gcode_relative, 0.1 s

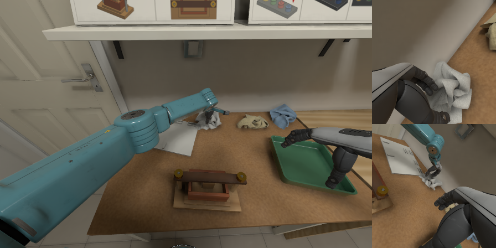R 410 -260 227, 0 0 -100, 88 47 0, 96, tips 15 -12 123, 21 105 124, 4 107 125. L 725 -9 71, 7 0 -100, -100 5 -7, 47, tips 15 -16 124, 21 -78 125, 4 -78 125. Base. Head 11 43. Camera 187 15 517, 72 13 -68, 18 -98 0

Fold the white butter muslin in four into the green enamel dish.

T2 G91 G1 X-1.0 Y0.6 Z0.3 A-0.1 B-0.7 C-0.2 S47.2
